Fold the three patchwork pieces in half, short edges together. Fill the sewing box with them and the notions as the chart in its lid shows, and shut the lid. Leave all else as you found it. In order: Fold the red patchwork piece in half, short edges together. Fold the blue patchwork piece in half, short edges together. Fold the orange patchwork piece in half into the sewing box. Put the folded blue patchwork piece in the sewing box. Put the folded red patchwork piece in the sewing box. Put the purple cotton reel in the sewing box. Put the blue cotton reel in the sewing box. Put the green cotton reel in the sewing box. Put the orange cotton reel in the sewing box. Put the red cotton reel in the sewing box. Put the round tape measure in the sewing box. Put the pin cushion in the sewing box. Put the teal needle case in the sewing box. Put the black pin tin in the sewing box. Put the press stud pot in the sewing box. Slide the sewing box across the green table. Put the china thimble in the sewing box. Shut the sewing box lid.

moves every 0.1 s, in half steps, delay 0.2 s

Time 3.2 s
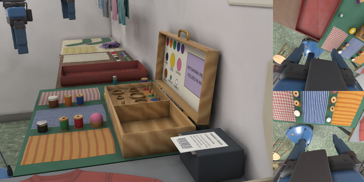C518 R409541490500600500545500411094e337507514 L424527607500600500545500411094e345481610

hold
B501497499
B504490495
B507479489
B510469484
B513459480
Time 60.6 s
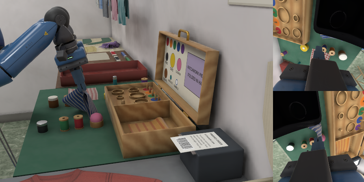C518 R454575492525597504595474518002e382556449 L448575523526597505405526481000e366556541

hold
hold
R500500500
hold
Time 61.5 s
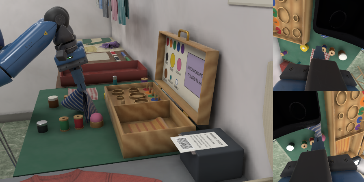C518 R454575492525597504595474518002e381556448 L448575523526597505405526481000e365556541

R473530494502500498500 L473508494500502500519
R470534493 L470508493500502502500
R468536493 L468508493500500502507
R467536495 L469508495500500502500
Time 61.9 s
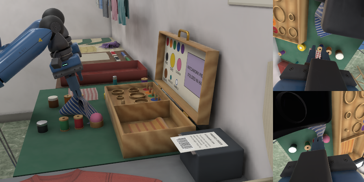C518 R449582491526596505595474518002e374557443 L443577522526597504405526482025e360557542

R467536495 L466510493500500502506
R466536493500498502500 L464510494500500502500
R466534493 L464512494498500502500
R468532493500500502500 L466514493499500504500
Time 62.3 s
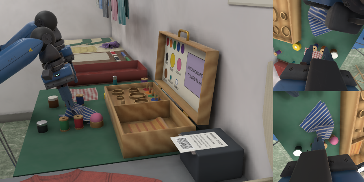C518 R441590490526597505595474518002e367557438 L436579521524597505405525482038e354557544

R470528493499500504500 L469516495
R473524494 L471516495499500504500
R475520496501500504500 L475516494499500504503
R477516496499500504500 L477518496499500506500
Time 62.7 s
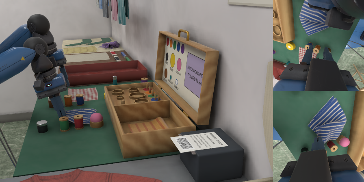C518 R435597488523597504595476519002e362557433 L428582520522597504404522482038e348558546

R479512495499500504500 L479518497499500508500
R488508498 L488510498
hold
hold
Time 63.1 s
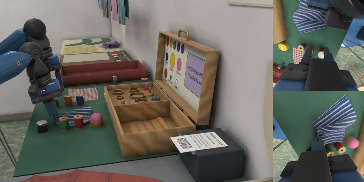C518 R430600488521598504596479519002e360557431 L423586519517598504403518482041e346557548

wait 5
L502500498
hold
hold
hold
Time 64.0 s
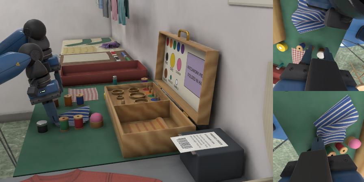C518 R430601488521598504596479519002e360557431 L423586518517598504403518482041e346557547

R500500500511498504500 L502506489490490502497
R500498498524496508500 L505512479482482503500
R500498498530496511500 L506516475481480505500
R500498498530494509500 L506516473481478505500
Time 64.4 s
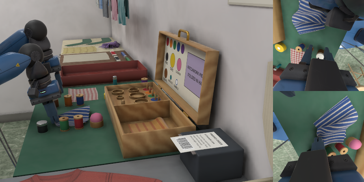C518 R430601488517598513596481518002e358556431 L424587516516599498405515474038e346557547

R500498498528494510500 L506514473478478504500
R500498498528496510500 L506514475478480504500
R500496498530496509500 L506516475481480505500
R500496498528494510500 L506514477483480505497
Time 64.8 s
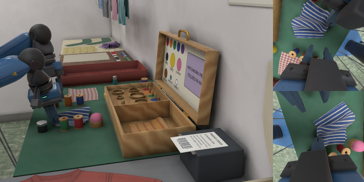C518 R430600487509593535597484518002e353556432 L425591510514598485410506457038e346557547

R502498500515496506500 L504508485488488502500
R502498500504500501500
L500500500498500500497
R498500500500500500500
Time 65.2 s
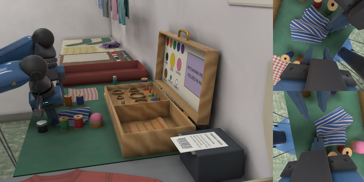C518 R430600487504588547597486519002e352556434 L426593507513597478414500449036e346557547

hold
R500500500
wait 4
R500500498
hold
hold
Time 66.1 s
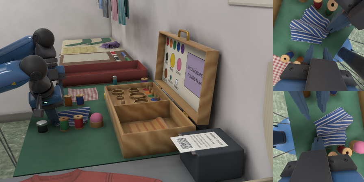C518 R430600487504588547597486519002e352556434 L426593507513597477414500449035e346557547

hold
R500496500506500501500 L506512485512494502500
R502494498511498502500 L513526469521490503500
R501496496511498502500 L513530469518494501500
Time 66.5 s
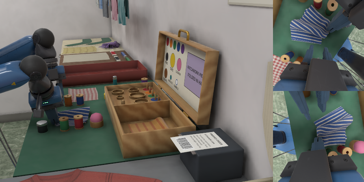C518 R430599487504587548597486518002e352556434 L427594506513597481415501447035e348558546

L507530481512496502500
L502524489
L499518496
L500514500
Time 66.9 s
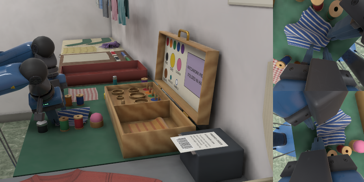C518 R430599486502585553597486519002e352556435 L429600501512599492417505445035e353557544

L500510500
hold
L500504500500500500495
hold
hold
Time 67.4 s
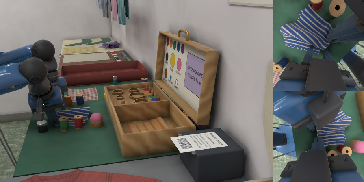C518 R430599486502585552597486519002e352556435 L429602501512599491417505445035e353557544

hold
L502504502500500498496
hold
L503504504502500500495
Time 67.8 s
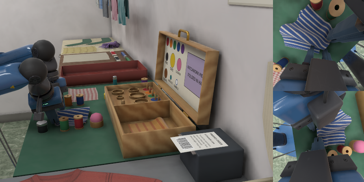C518 R430599486502585552597486519002e352556435 L428602501512599491417505445027e353557544

L505504503
L507504505500500498495
hold
L507504505500500498494
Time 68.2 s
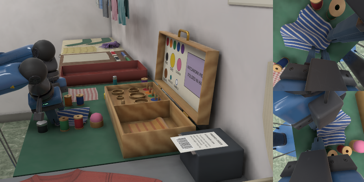C518 R430599486502585552597486519002e352556435 L429602501512599491417505445019e353557544

L507504505
L505504503502500500493
L505504505502500500493
L507504505
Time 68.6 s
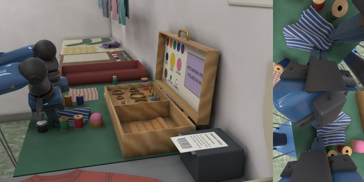C518 R430599486502585552597486519002e352556435 L430602502512599491417505444007e353557544

L509504505
L509504507
L509504505
L507504503
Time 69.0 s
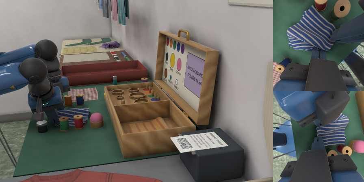C518 R430599486502585552597486519002e352556435 L431602502512599491417505444007e354557543

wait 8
L502502502
L502500502
hold
L502498502
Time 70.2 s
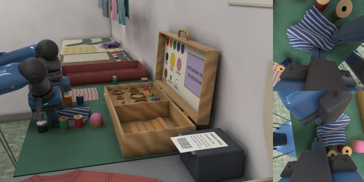C518 R430599486502585552597486519002e352556435 L431602503512599492417505444007e354557543

L500496500
hold
L498498500500500500495
L500496500
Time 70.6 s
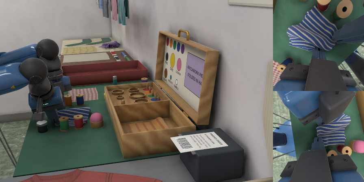C518 R430599486502585552597486519002e352556435 L432602503512599492417505444004e354557543

L500494500
hold
hold
hold
